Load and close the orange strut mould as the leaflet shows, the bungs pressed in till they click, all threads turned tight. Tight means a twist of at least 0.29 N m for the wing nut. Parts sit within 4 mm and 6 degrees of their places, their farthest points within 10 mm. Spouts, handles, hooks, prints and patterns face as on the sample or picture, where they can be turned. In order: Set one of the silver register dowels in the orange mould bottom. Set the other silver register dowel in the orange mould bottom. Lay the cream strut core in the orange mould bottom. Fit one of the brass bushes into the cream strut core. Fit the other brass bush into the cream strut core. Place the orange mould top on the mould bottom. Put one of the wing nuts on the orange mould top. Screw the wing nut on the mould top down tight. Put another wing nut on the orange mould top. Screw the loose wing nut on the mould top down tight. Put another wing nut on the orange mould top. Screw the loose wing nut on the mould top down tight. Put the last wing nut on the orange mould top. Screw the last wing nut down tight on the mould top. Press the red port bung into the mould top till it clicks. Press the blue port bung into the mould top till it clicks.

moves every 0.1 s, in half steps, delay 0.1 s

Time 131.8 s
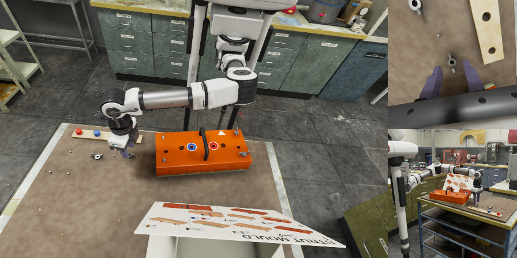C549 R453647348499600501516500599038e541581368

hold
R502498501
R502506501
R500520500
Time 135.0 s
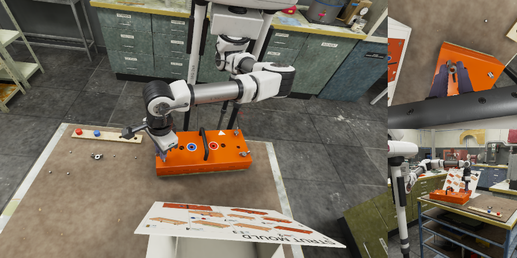C549 R485629336499600500437499578016e568575372

hold
hold
hold
R499508502
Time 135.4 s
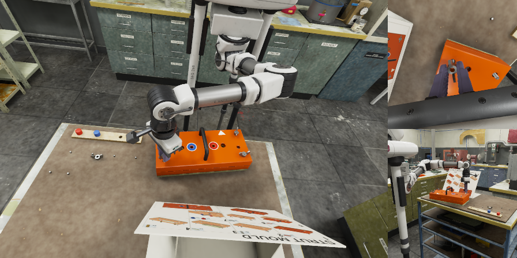C549 R487631335499600500436499577016e569576372

R499520502501500498500
R500526500
R500524500
R500514500
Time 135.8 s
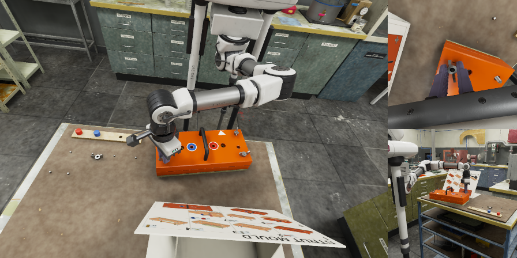C549 R487635335500600501436499577016e569577372

R500506500
hold
hold
R500504500500538500500
R500504500500578500500
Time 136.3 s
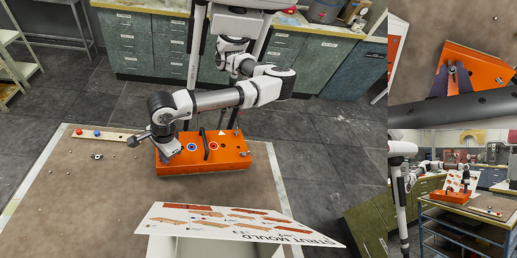C549 R487635335500600501437499577016e569578371

R500504500500600500500
R500504500502602501500
R500504500502602501500
R500504500500604500500
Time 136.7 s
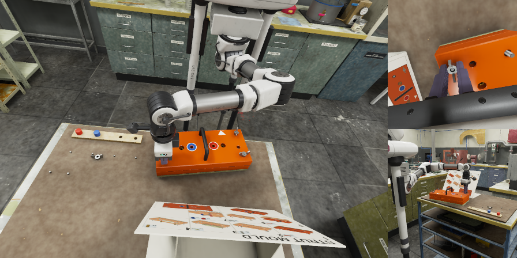C549 R487635335500600501498499600016e569581370

R500504500500604500500
R500504500502602501500
R500504500502602501500
R500504500502596501534
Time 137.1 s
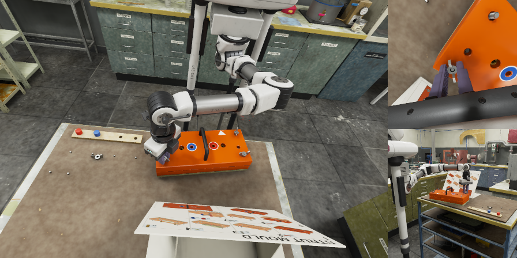C549 R487635335500600500562500578016e569585369

R500504500500564500500
R500504500500528500500
hold
R500502500
